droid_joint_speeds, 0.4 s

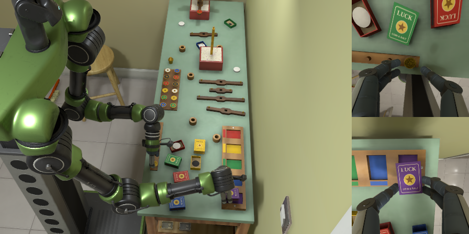R joints -12 22 79 37 -86 97, 624 -40 827, 18 0 -98, 7 -100 1, 43, tips 0 -30 145, 12 30 146, -12 30 146. L joints -10 -22 126 40 -95 106, 314 109 813, 0 0 -100, -1 -100 0, 41, tips 0 30 146, 12 -28 147, -12 -28 147. Torso joints 610. Base. Camera 478 -828 2259, -5 63 -77, 100 7 0

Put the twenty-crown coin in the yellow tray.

[-0.01, 0.05, -0.07, -0.02, 0.07, 0.04, 0.77, 0.000, 0.000, 0.000, 0.000, 0.000, 0.000, 0.000, 0.000, 0.000, 0.00, 0.00, 0.00, 0.00, 0.00, 0.00, 0.68, 0.000, 0.000, 0.000, 0.000, 0.000, 0.000, 0.000, 0.000, 0.000, 0.000, 0.000, 0.000, 0.000]
